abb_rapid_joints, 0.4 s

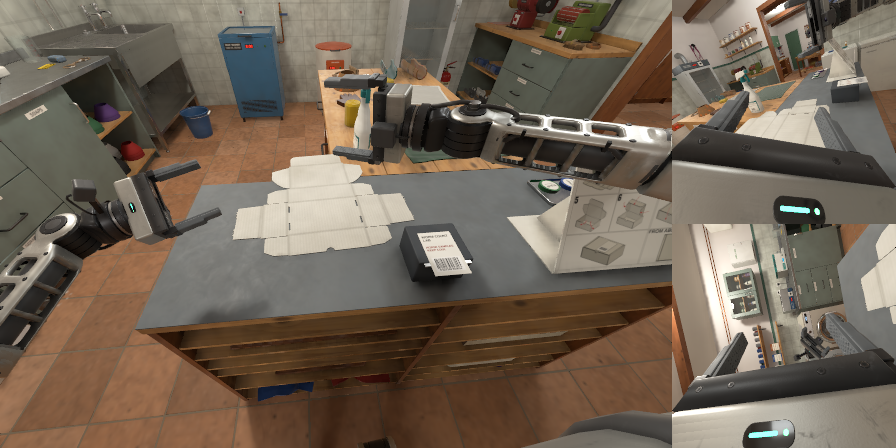R joints 83 58 -90 106 -9 7 1, 548 -91 316, 56 82 -9, -1 -10 -99, 110. L joints 26 39 -20 83 135 -59 65, 524 166 217, 33 -94 8, -79 -33 -52, 92. Torso joints 449. Base. Head -10 46. Camera 120 -14 503, 68 -12 -72, -17 -98 0
T_ROB_R: MoveAbsJ [83.1,57.7,-90.1,105.9,-9.5,7.1,0.8], vmax, fine, tool0;
T_ROB_R: g_MoveTo 110.0;
T_ROB_L: MoveAbsJ [25.8,39.1,-20.3,83.2,134.5,-59.0,64.6], vmax, fine, tool0;
T_ROB_L: g_MoveTo 92.0;
Set_torso [448.8];
Set_base [0.0,0.0,0.0];
Set_head [-9.9,45.9];

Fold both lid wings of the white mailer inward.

T_ROB_R: MoveAbsJ [78.9,56.4,-90.1,104.0,7.8,-10.0,17.1], vmax, fine, tool0;
T_ROB_R: g_MoveTo 73.8;
T_ROB_L: MoveAbsJ [40.0,27.6,-39.4,77.4,116.8,-55.5,64.9], vmax, fine, tool0;
T_ROB_L: g_MoveTo 54.7;
Set_base [-0.1,0.0,0.0];
